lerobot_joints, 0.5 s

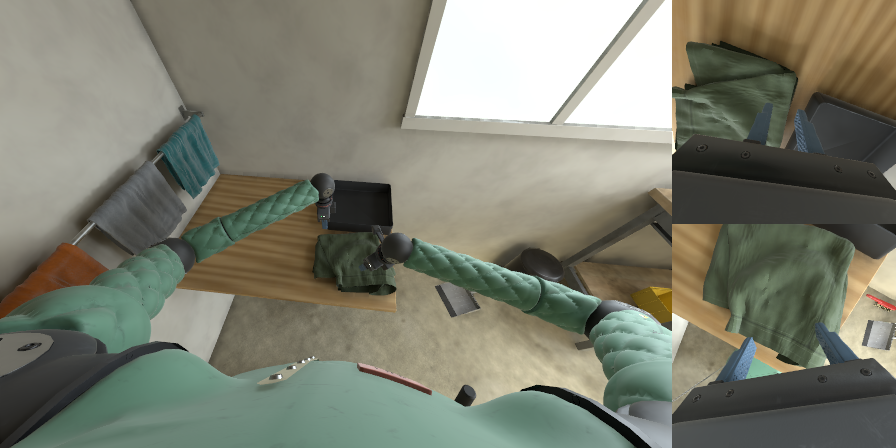R joints 35 45 -72 125 34 -74 34, 550 -85 943, 28 23 -93, 65 -76 1, 83. L joints 40 32 -59 100 50 -95 150, 717 111 940, 0 0 -100, 99 11 0, 32. Torso joints 932. Base. Head 6 52. Camera 139 6 1684, 61 6 -79, 10 -100 0
{"right_j1.pos": 34.8, "right_j2.pos": 45.2, "right_j3.pos": -71.9, "right_j4.pos": 125.2, "right_j5.pos": 33.7, "right_j6.pos": -74.0, "right_j7.pos": 34.4, "right_grip.pos": 76, "left_j1.pos": 40.3, "left_j2.pos": 31.9, "left_j3.pos": -59.2, "left_j4.pos": 99.6, "left_j5.pos": 49.7, "left_j6.pos": -95.0, "left_j7.pos": 150.4, "left_grip.pos": 29, "t1.pos": 931.8, "forward.pos": 0.0, "left.pos": 0.0, "turn_left.pos": 0.0, "pan.pos": 5.6, "tilt.pos": 51.7}

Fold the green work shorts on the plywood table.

{"right_j1.pos": 25.2, "right_j2.pos": 43.3, "right_j3.pos": -70.7, "right_j4.pos": 130.0, "right_j5.pos": 16.4, "right_j6.pos": -80.8, "right_j7.pos": 55.0, "right_grip.pos": 85, "left_j1.pos": 40.3, "left_j2.pos": 31.8, "left_j3.pos": -59.2, "left_j4.pos": 99.4, "left_j5.pos": 49.7, "left_j6.pos": -94.9, "left_j7.pos": 150.3, "left_grip.pos": 29, "t1.pos": 931.9, "forward.pos": -0.1, "left.pos": -0.1, "turn_left.pos": 0.0, "pan.pos": 5.6, "tilt.pos": 51.7}
